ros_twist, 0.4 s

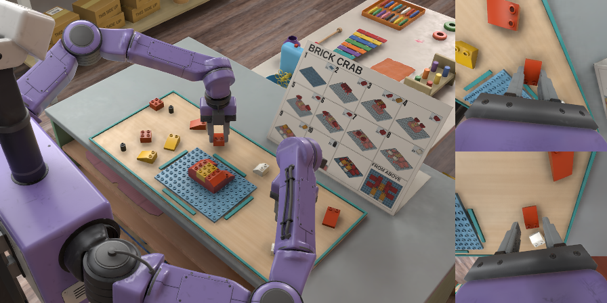R 503 -279 57, 0 0 -100, 28 -96 0, 46. L 573 70 43, 0 0 -100, 78 -62 0, 30. Base. Camera -112 -772 1004, 47 55 -68, 76 -65 0

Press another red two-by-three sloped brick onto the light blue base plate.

right_twist: {linear: {x: 0.000, y: 0.000, z: 0.000}, angular: {x: 0.00, y: 0.00, z: 0.00}}
right_gripper: {position: 0.046}
left_twist: {linear: {x: -0.159, y: -0.032, z: 0.052}, angular: {x: 0.01, y: -0.01, z: 1.30}}
left_gripper: {position: 0.000}
cmd_vel: {linear: {x: 0.000, y: 0.000}, angular: {z: 0.000}}
